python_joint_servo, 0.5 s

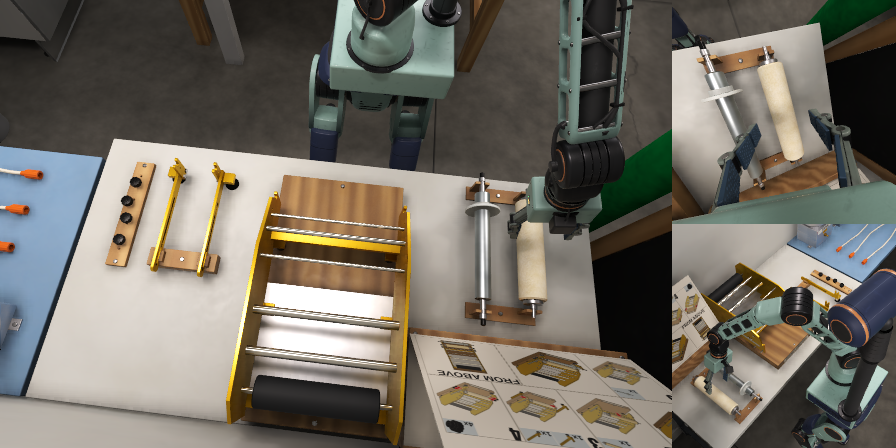R joints -51 29 -20 107 35 42 9, 417 347 137, 0 27 -96, 1 96 27, 85. Torso joints 398. Base. Camera 699 -42 871, -33 -2 -94, -10 100 1
arm.servo_j([-0.897, 0.506, -0.355, 1.862, 0.612, 0.731, 0.158])
arm.gripper.move(0.085)
torso.move(0.398)
base.move(0.000, 0.000, 0.000)

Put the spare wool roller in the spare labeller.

arm.servo_j([-0.878, 0.607, -0.338, 1.835, 0.692, 0.677, 0.086])
arm.gripper.move(0.070)
